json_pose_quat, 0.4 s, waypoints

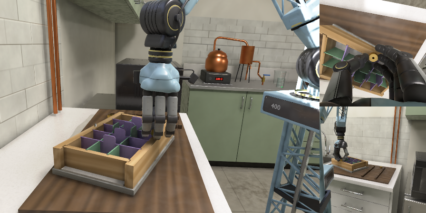R 613 -70 110, -1 -1 -100, 31 95 -1, 23, tips 0 -22 176, 30 14 176, 0 24 179, -30 14 176. Camera 865 461 331, -42 -87 -26, -90 42 6
{"arm": {"position": [0.613, -0.070, 0.110], "rotation": [0.002, -0.156, -0.988, 0.004], "gripper": 0.023, "thumb": [0.000, -0.022, 0.176], "index": [0.030, 0.014, 0.176], "middle": [0.000, 0.024, 0.179], "ring": [-0.030, 0.014, 0.176]}}

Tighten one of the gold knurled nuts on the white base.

{"arm": {"position": [0.612, -0.069, 0.111], "rotation": [0.002, -0.505, -0.863, 0.007], "thumb": [0.000, -0.023, 0.176]}}
